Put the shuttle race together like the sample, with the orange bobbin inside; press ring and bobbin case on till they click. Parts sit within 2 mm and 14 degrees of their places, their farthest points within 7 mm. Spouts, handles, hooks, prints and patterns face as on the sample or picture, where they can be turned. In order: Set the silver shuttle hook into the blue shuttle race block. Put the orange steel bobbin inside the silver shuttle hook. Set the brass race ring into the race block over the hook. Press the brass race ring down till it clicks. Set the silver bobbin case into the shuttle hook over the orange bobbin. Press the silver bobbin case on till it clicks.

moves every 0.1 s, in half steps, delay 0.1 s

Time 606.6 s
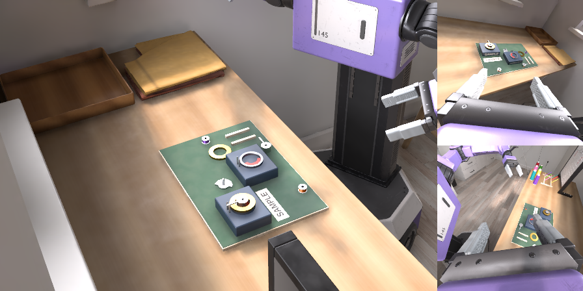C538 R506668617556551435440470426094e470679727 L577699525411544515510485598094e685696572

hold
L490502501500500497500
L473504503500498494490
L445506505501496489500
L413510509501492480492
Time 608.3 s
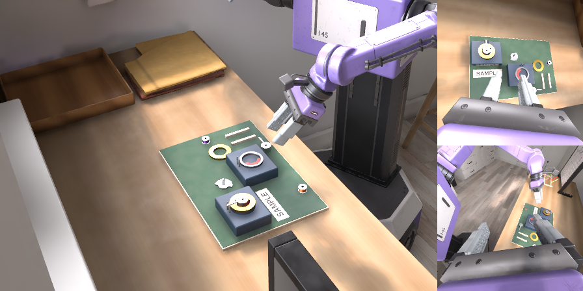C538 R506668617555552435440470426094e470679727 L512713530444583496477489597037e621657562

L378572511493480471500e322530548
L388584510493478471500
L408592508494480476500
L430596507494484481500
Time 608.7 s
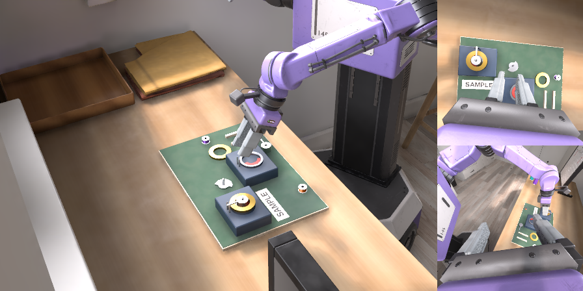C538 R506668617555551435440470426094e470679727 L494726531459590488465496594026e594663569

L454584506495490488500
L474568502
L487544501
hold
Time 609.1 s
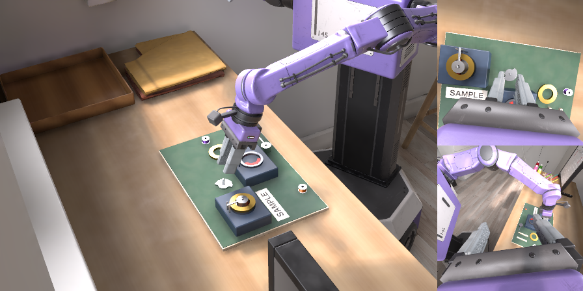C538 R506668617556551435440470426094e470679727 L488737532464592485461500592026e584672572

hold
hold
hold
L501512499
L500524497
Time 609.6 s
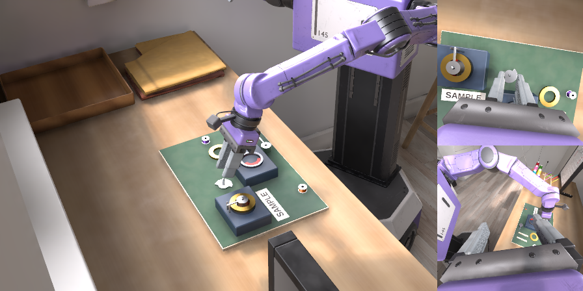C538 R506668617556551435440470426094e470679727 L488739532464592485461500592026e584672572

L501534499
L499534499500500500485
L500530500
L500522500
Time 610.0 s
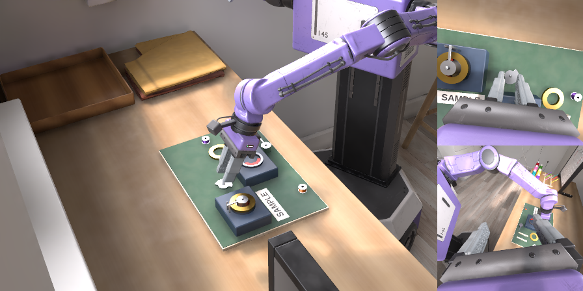C538 R506668617556551435440470426094e470679727 L488743532464592485461500592011e584675571

L500514500
hold
hold
L500500500500500500489
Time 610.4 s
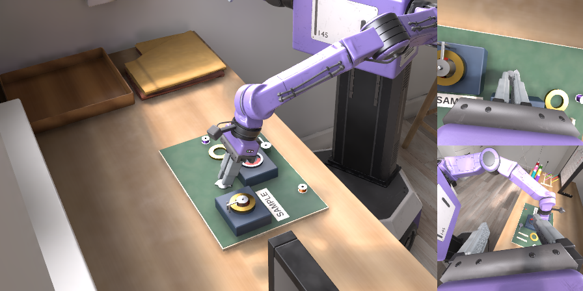C538 R506668617556551435440470426094e470679727 L488746532464592485461500592011e583676571

hold
hold
hold
hold
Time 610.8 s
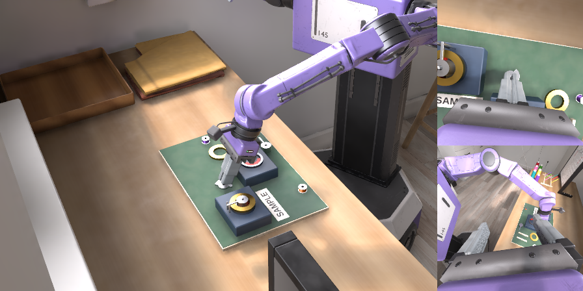C538 R506668617556551435440470426094e470679727 L488746532464592485461500592004e583676571

hold
L500484500500496500500
L503466500500490500500
L510438505500474500500
L521416514500456500500e508426533
L540412532500438500500e516400550
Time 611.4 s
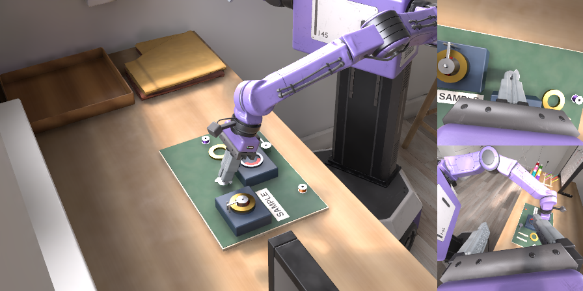C538 R506668617556551435440470426094e470679727 L488740532465592482455500589004e584670573

L556422549500428500500
L571448563500428500500
L578470564500436500500
L567492555501448499500
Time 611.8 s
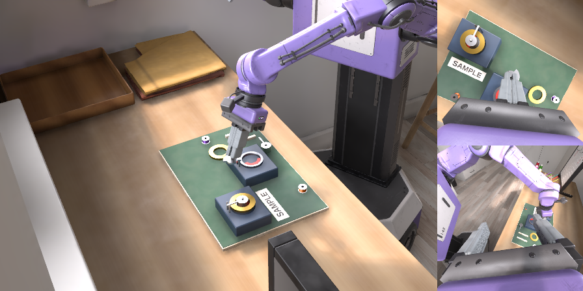C538 R506668617556551435440470426094e471679727 L496729540473592471426500567004e588653583

L552506542500460497500
L531518526500472497500
L516524512501482499500
L507520505
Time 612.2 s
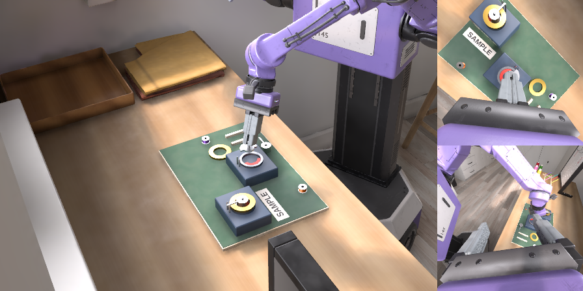C538 R506668617556551435440470426094e470679727 L504729546481592466413500549004e590648588

L503514500500496500500
hold
hold
hold
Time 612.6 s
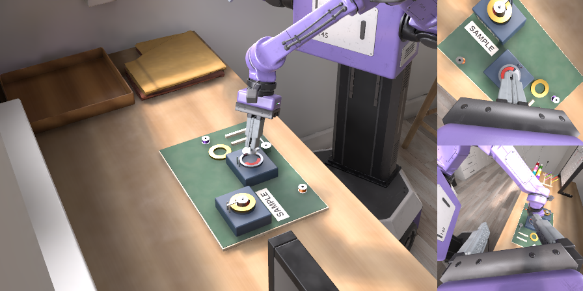C538 R506668617556551435440470426094e470679727 L505732546482592465412500547004e589649588

L499508501501500501500
L499518501504498502500
L499526501
L500528500
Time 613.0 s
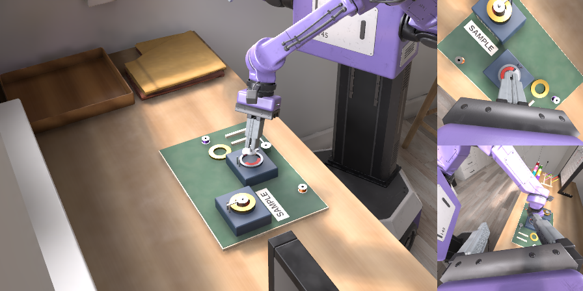C538 R506668617556551435440470426094e471679727 L505733546481592466412499547004e589650587

L500524500
L501522501
L500516500
L500514500
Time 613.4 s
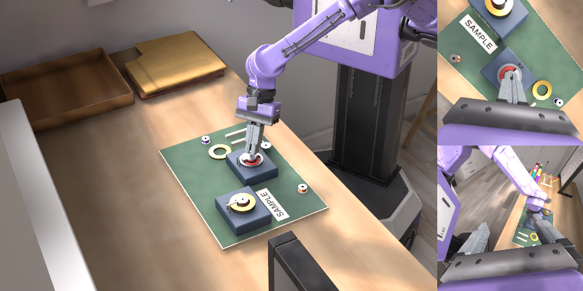C538 R506668617556551435440470426094e471679727 L505737546481592467411499546004e588651587

hold
hold
hold
L501502499500500500512
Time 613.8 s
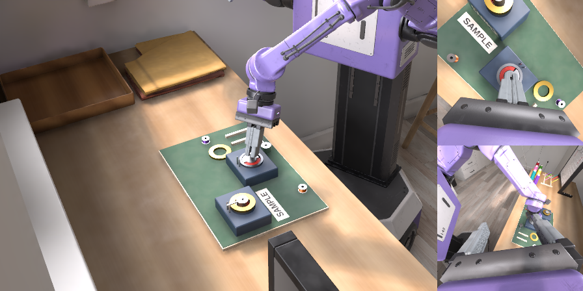C538 R506668617556551435440470426094e471679727 L505738546481592467411499546004e587651587

hold
hold
L500500500
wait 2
L500486500500502500500
L503470497500504500500
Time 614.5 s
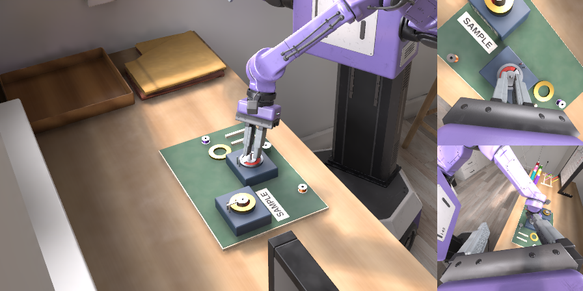C538 R506668617556551435440470426094e471679727 L505739546481592467411499546016e587651586

L512450492500510500500e525476501
L525444483500518500506
L544460465500524500500
L563486451499526499505
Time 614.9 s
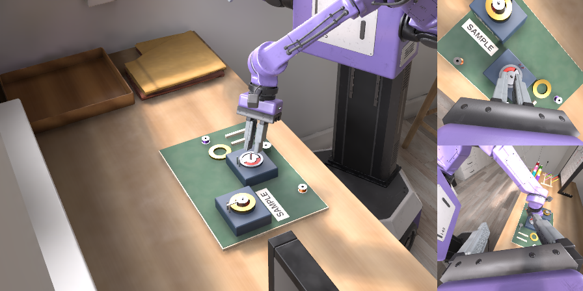C538 R506668617556551435440470426094e471679727 L507732545480592468414499551022e593647585

L581514434499526499500
L591532428499526499507
L593540426500526500500
L590544429500524500500e573510447
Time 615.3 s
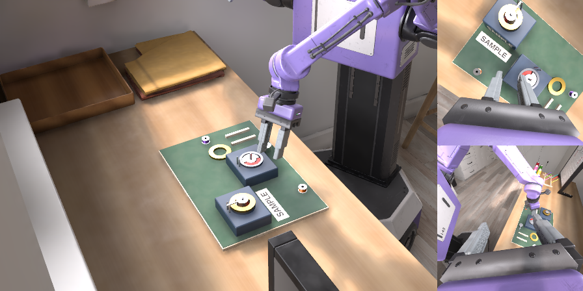C538 R506668617556551435440470426094e470679727 L519733535476592470422500563034e605647577

L578540440500520500500
L563534453500516500500
L541528471500512500500
L522524483500508500500
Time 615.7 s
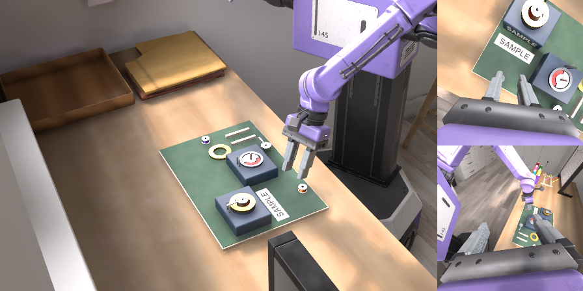C538 R506668617556551435440470426094e470679727 L531739526472592473430499571034e614649570

L509518492
hold
hold
hold
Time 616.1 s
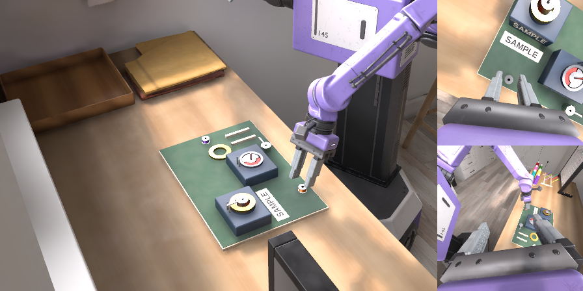C538 R506668617556551435440470426094e470679727 L532742524471592474432499573034e614650569

hold
L501510501
L501518501
L501526501
L500526500499500499493
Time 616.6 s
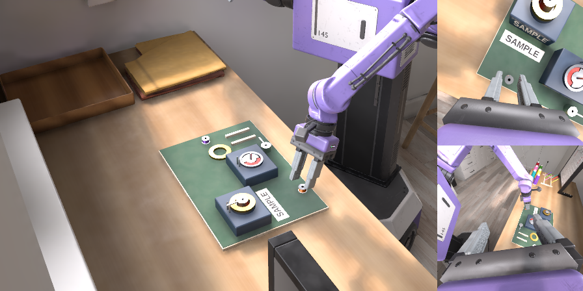C538 R506668617556551435440470426094e470679727 L532744524471592474432500573034e614650569

L500522500
L500516500
L500510500500500500500
hold
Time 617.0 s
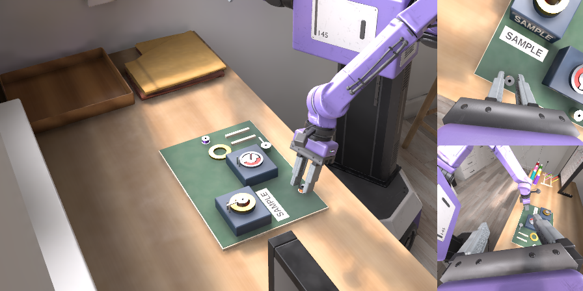C538 R506668617556551435440470426094e470679727 L532747524472592473432500573027e612651568

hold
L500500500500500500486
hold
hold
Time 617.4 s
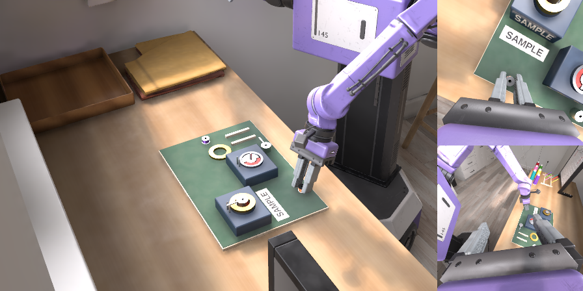C538 R506668617556551435440470426094e470679727 L532747524472592474432500573019e612651568

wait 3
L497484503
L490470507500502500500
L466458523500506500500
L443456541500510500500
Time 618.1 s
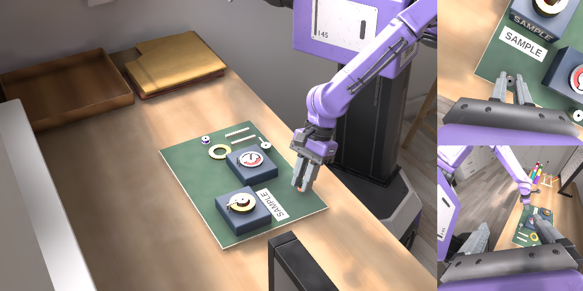C538 R506668617556551435440470426094e470679727 L532745525472592474432500574019e613650569

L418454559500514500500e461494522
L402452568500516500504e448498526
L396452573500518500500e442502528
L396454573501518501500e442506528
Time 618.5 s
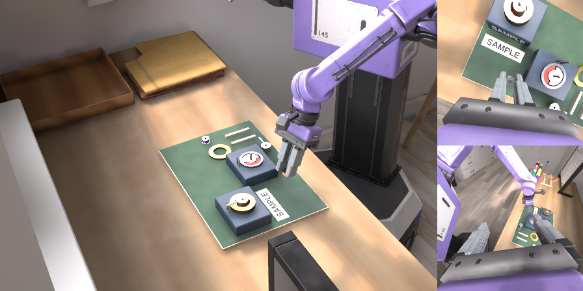C538 R506668617556551435440470426094e470679727 L519738533470592476438501578020e605650573

L411460565501516501500
L427470553501512501500
L452486536
L472500520500506500500
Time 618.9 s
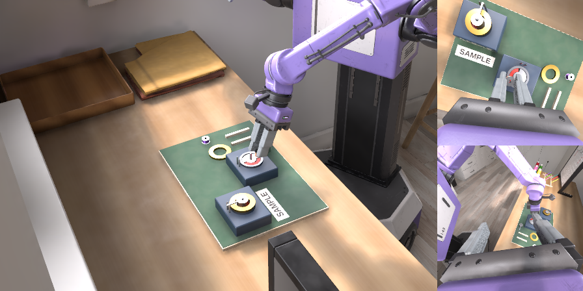C538 R506668617556551435440470426094e471679727 L506732543468592479444500583019e598651576

L487506509
hold
hold
L500502500
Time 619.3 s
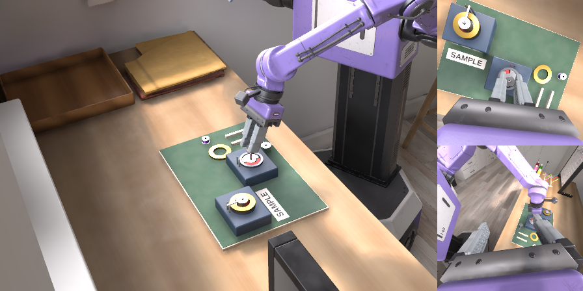C538 R506668617556551435440470426094e470679727 L503732545468592479446500584019e597652576

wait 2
L501504499
L501508499
L500516500497500500500
L500520500
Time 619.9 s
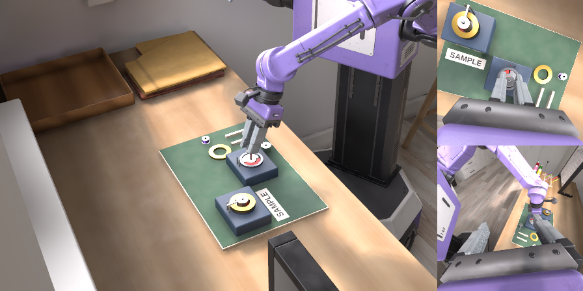C538 R506668617556551435440470426094e471679727 L503733545468592479446500584019e596652576

L500524500
L500524500500500500500
L500524500
L500520500
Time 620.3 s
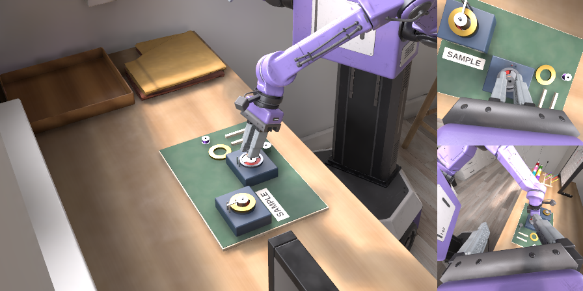C538 R506668617556551435440470426094e471679727 L503737545468592478446501584019e595654576

L500514500
hold
hold
L500502500500500500511
